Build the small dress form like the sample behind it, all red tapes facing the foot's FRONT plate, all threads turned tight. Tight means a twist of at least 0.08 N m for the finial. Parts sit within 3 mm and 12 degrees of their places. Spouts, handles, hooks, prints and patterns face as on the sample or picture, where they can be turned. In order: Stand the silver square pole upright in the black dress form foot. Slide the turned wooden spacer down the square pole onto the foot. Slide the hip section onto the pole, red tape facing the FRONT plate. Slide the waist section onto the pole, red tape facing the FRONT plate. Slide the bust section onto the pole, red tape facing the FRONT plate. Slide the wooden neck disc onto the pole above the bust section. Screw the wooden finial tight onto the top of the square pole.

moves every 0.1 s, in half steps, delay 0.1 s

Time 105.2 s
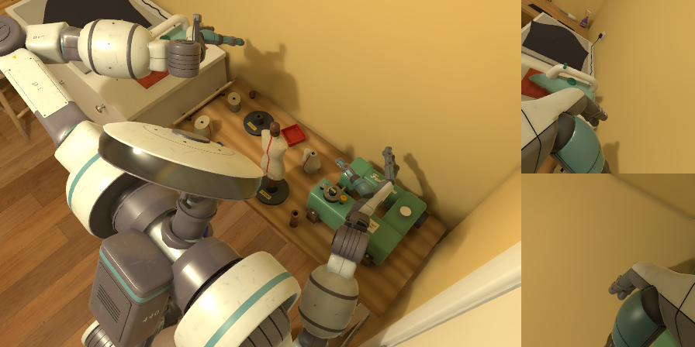C559 R578727400478488597597499522119t521486652i530630654m506630655e521800257 L477698493573541555567472432119t521513652i530370654m506370654e345665445

hold
B497501497
B490505489
B481510477
B471515466
B463519456
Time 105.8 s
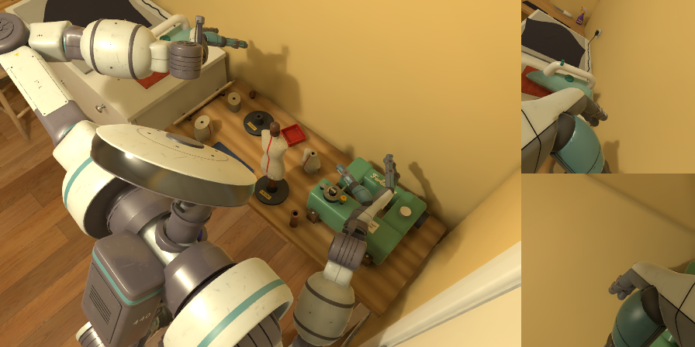C559 R577727392482488598598499518119t521486652i530630654m506630655e515800253 L481699490575541551564472428119t521513652i530370654m506370654e346665447

B456523447
B450527440
B445530434
B443532431
B442533429
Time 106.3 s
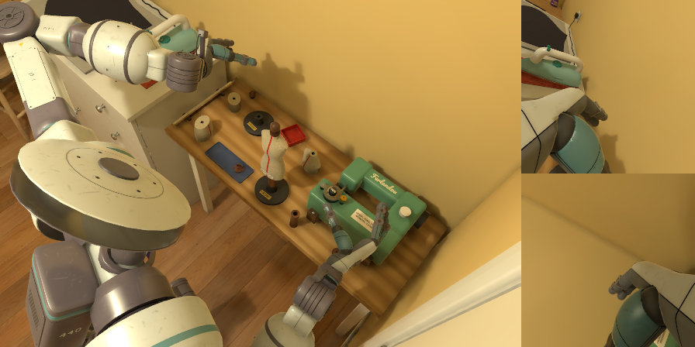C559 R563727356504488599600499496119t521486652i530630654m506630655e476800234 L490698472585541534547472416119t521513652i530370654m506370654e349665459

B442533429
B443532431
B447529435
B452526441
B457523448
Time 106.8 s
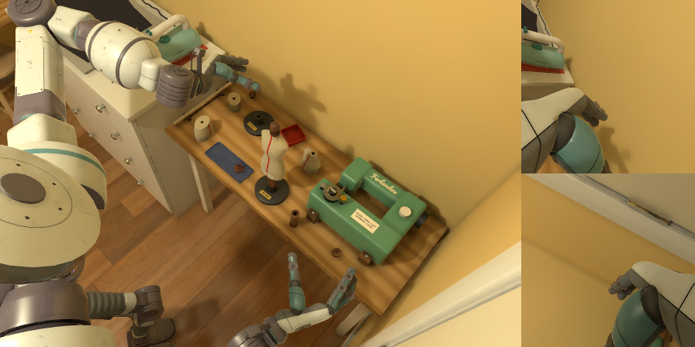C559 R537726319529488595596498471119t521486652i530630654m506630655e421800223 L496698450591541511524472407119t521513652i530370654m506370654e358665473

B464519457
B473514467
B482509478
B491504490
hold
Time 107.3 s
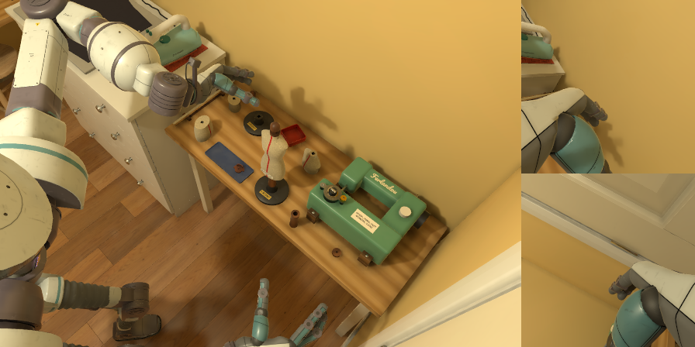C559 R520726303541488590591498458119t521486652i530630654m506630655e390800224 L497698438591541499512472405119t521514652i530370654m506370654e364665480

hold
hold
hold
hold
hold
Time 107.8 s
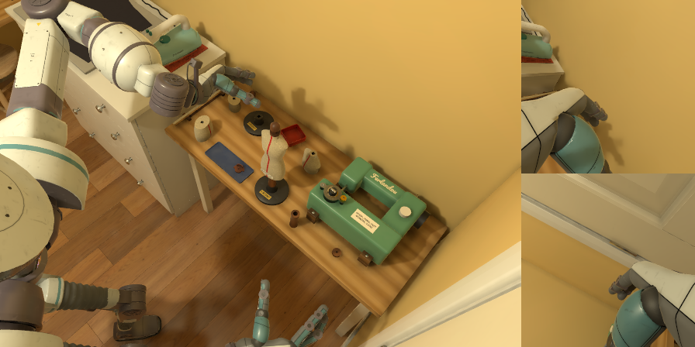C559 R521727303541488590591499458119t521486652i530630654m506630655e389800224 L498698438591541499512472405119t521513652i530370654m506370654e364665480

Li501500500
Li502500500m501500500
Li503500500m502500500
Lm503500500
hold
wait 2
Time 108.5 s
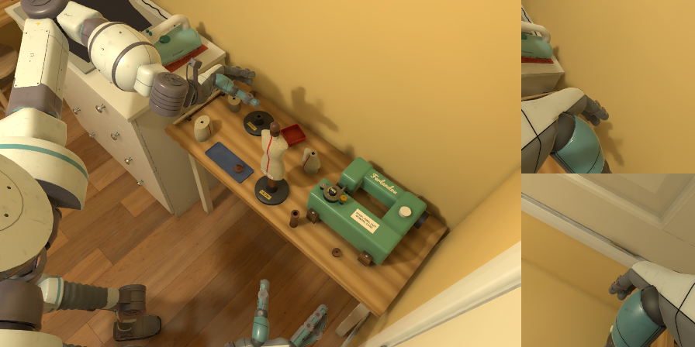C559 R521727303541488590591499458119t521486652i530630654m506630655e389800224 L498698438591541499512472405119t521514652i533371654m509370654e364665480

hold
L503502512500498504500t500498501i501505501m500502500
L506504528499496508500t500495501i501509501m500506500
L511506553501494514500t500491501i500511500m500509500
L511510573501492520500t500489501i500510500m500511500
L510516589500488524500t500489501i500509500m500511500
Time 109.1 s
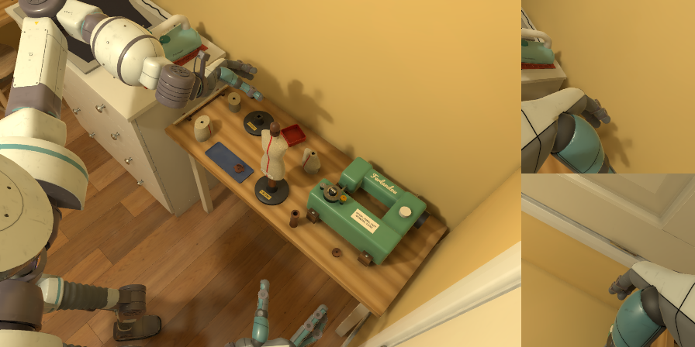C559 R521727303541488590591499458119t521486652i530630654m506630655e389800224 L500700446588548502517474405108t521508653i534382655m509377654e363663480

L506522597500486528500i500510500m500511500
L498528594500484532500i500511500m500510500
L490532588502484534500t500498498i500511500m500510500
L481536579502484534500t500495499i500511500m500511500e518518505
L475540573502484532500t500492499i500511500m500511500e518522505
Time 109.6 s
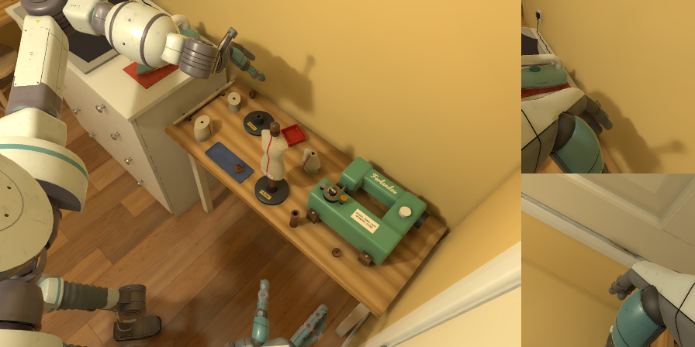C559 R521727303541488590591499458119t521486652i530630654m506630655e389800224 L499708472570571513536481408080t522497654i534398655m509394654e365662480

L468544564502484532500t500490500i500511500m500511500e518522505
L462550558502484534500t500489500i500511500m500511500
L459556551502484534500t500489500i500511500m500511500
L455560547502486532500t500489500i500510500m500511500
L451566541502486532500t500489500i500505500m500510500
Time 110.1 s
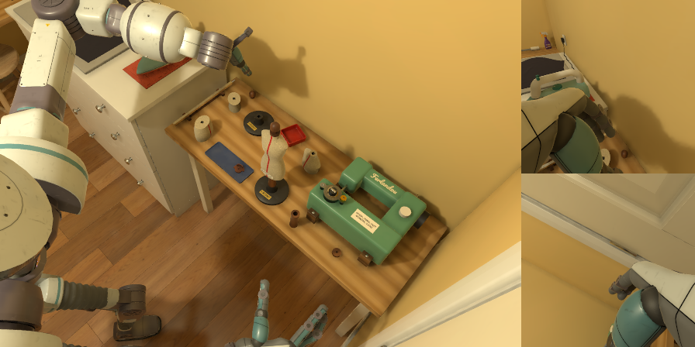C559 R521727303541488590591499458119t521486652i530630654m506630655e389800224 L488722488542588521552496415047t522481653i534416655m509412655e369667481

L449568539502484534500t500489500i500504500m500505500e516548507
L450574535502484534500t500489500m500504500
L452576533502484530500t500499500e512596507
L465554522503490520500t501490498i499506499m500507498
L481528509501494510500t500498500i500499500m500501500
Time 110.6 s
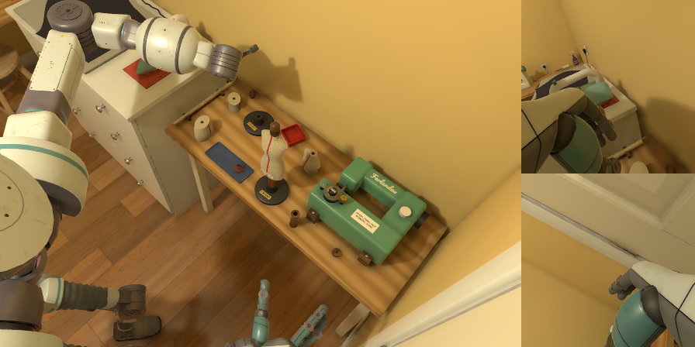C559 R521727303541488590591499458119t521486652i530630654m506630655e389800224 L474742498512596526562513422028t522469653i534421655m509421655e373680482

L490510501502498506500t499496500i500498500m500499500
L494510502502498504500t500495499i500501499m500501499
L496508504t501484495i499508497m500507497
Lt500500501i500499500m500499500
Lm500496502
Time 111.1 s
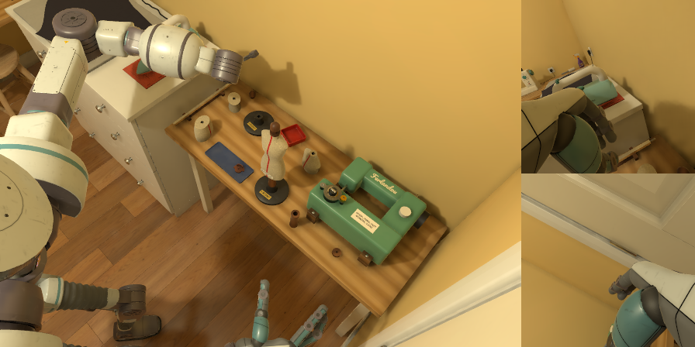C559 R521727303541488590591499458119t521486652i530630654m506630655e389800224 L471745500508596527563516424009t522456650i533427653m509426652e373686482

Lt499508503
hold
hold
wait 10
L502500500
hold
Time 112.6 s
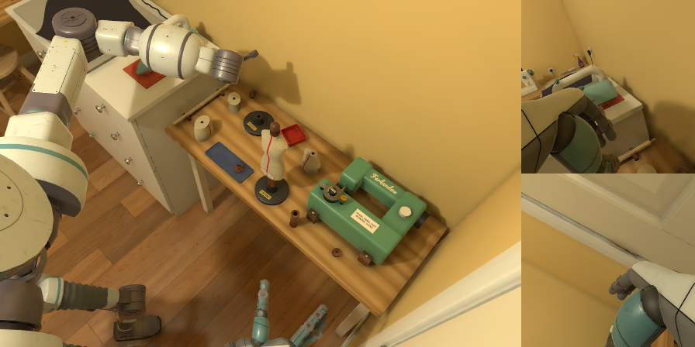C559 R521727303541488590591499458119t521486652i530630654m506630655e389800224 L471744499508596527563516424022t521463654i533421654m509421655e373686482

hold
hold
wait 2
L498500500
L496504502
L494506506500498502500
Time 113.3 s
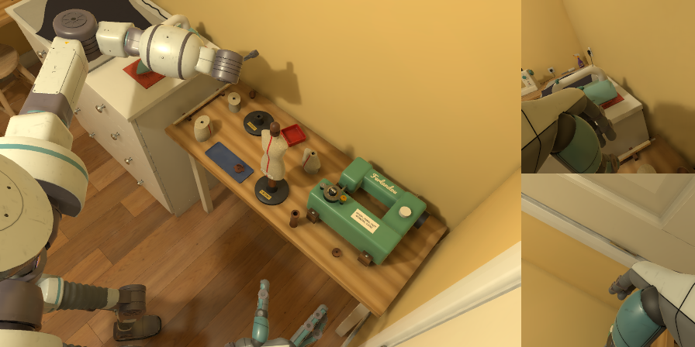C559 R521727303541488590591499458119t521486652i530630654m506630655e389800224 L471745499508596527563516424022t521463654i533421654m509421655e373686482

L492508507500498504500
L491510511500498504500
L487510511500496504500e500482500
L485512511500496506500e504478500
L485514513500496506500e502478500
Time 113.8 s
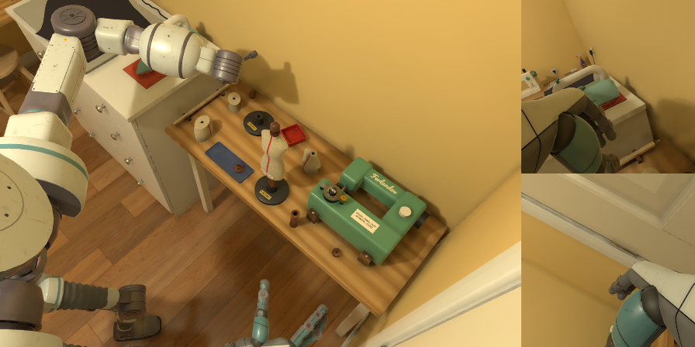C559 R521727303541488590591499458119t521486652i530630654m506630655e389800224 L469747502504596527564518425022t521463654i533421654m509421655e373683482

L485516515500496506500e504480500
L485516515499496508500e510474499
L485518513499496508500e510474499
L487516513501496508500e512476499
L487514515501494508500e512476499
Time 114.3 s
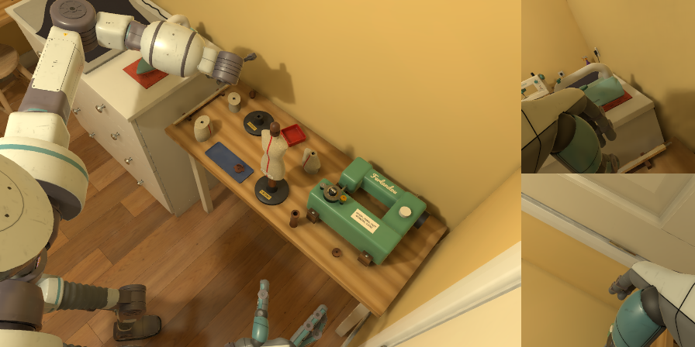C559 R521727303541488590591499458119t521486652i530630654m506630655e389800224 L464752505497596527565522427022t521463654i533421654m509421655e375677482

L485522513499494508500e520476497
L489520511499496508500e518474497
L491520509501496508500e526474496
L492520507501496508500e528478496
L494522506501496508500e528480496
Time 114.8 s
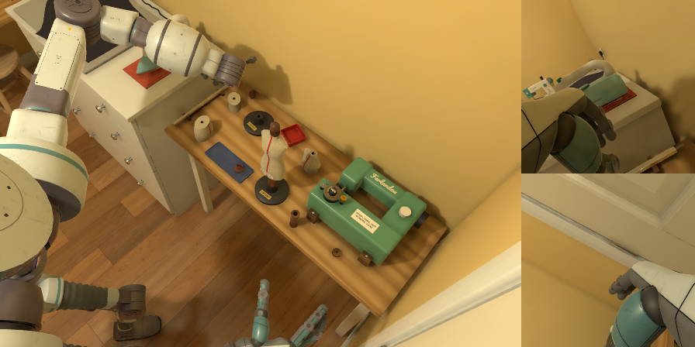C559 R521727303541488590591499458119t521486652i530630654m506630655e389800224 L460757509488596527567528431022t521463654i533421654m509421655e380670481

L498522504500498506500
L498526502500498506500
L498522502500498506500
L500524500500498506500
L500524498500498506500
